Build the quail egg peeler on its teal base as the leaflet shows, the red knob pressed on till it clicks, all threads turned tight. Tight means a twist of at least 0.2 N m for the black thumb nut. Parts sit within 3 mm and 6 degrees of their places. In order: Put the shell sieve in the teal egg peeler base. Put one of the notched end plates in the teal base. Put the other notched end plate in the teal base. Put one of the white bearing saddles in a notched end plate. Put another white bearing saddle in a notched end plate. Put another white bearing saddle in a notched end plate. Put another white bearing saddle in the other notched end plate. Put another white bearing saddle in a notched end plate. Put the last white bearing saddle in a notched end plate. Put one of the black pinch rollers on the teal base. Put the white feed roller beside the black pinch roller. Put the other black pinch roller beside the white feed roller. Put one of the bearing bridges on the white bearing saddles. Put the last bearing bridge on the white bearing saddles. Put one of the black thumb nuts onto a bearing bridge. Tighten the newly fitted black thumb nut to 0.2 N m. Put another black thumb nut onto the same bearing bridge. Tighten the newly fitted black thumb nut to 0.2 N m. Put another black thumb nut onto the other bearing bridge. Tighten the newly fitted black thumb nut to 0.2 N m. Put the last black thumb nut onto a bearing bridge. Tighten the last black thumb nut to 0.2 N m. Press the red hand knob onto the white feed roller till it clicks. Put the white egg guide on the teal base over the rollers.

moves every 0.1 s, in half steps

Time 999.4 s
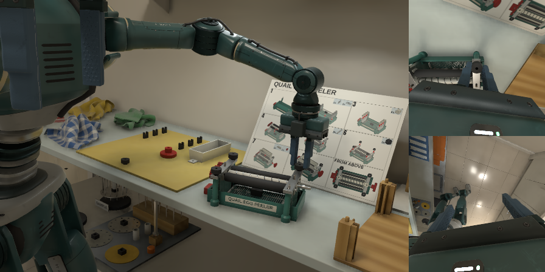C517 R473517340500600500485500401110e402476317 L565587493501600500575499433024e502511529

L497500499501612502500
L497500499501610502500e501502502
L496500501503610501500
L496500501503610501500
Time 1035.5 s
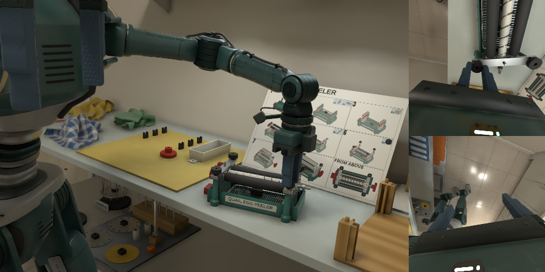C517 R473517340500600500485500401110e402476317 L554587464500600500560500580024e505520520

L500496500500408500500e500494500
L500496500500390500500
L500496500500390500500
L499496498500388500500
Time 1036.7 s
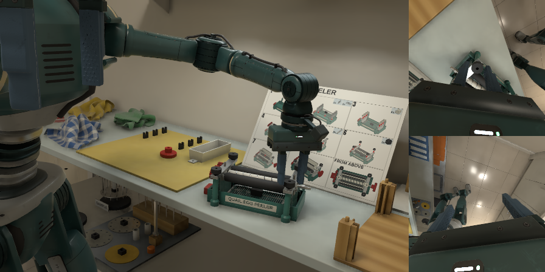C517 R473517340500600500485500401110e402476317 L554587464500600500403501475035e505521520

L500500500498390501500
L500500500498388501500e500500500
L501500502501388502500
L500500500500390500500
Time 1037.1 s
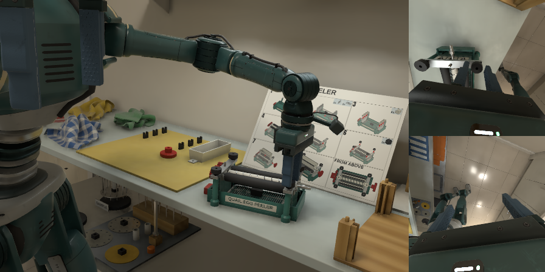C517 R473517340500600500485500401110e402476317 L554587464500600500453500412035e505521520

L500502500500390500500e500502500
L500500500498390501500
L500498500498390501500
L500500500500388500500
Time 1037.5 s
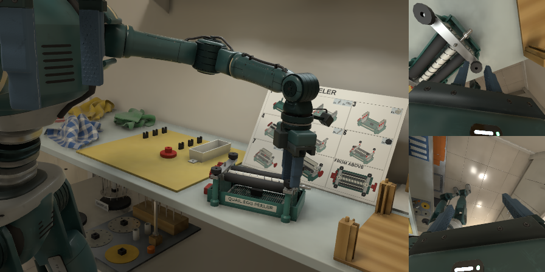C517 R472517340500600500485500401110e402476317 L554587464500600500533500406035e505523520

L500500500500388500500e500500500
L500500500500390500500
L500500500500390500500
L500500500500390500500e498504501
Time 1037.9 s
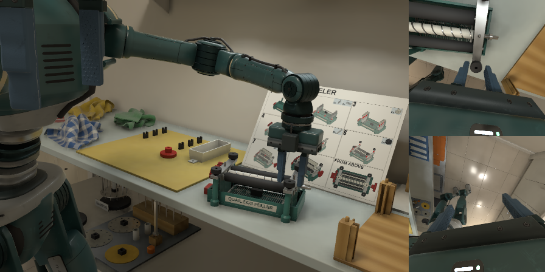C517 R473517340500600500485500401110e402476317 L554587464500600500592500461035e505524520

L500500500500388500500
L500500500500390500500
L500502500500398500500e500500500
L500500500499436498500
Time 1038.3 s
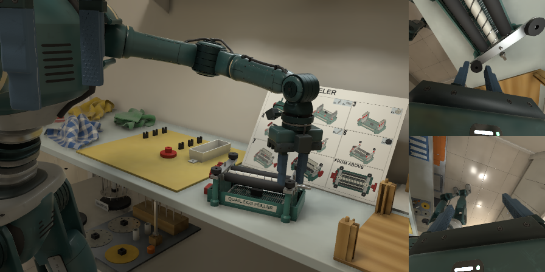C517 R473517340500600500485500401110e402476317 L554587464500600500594500535035e504524520

L500500500499476498500
hold
hold
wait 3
L500502500
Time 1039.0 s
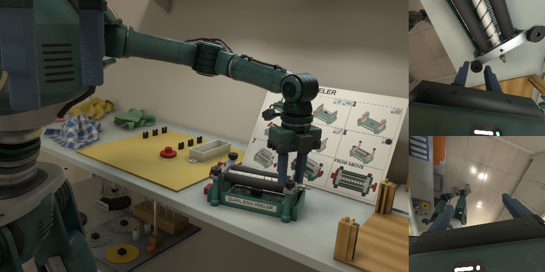C517 R473517340500600500485500401110e402476317 L554587464500600500592500539035e504524520

hold
hold
hold
L499500498500546500465
L500500500500592500500
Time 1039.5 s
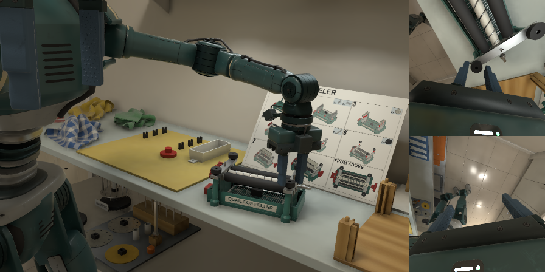C517 R473517340500600500485500401110e402476317 L554587464500600500596500527033e504524520

L500500500500610500500
L503500501500610500500e502492499
L503500501502610499500
L503500501502612499500
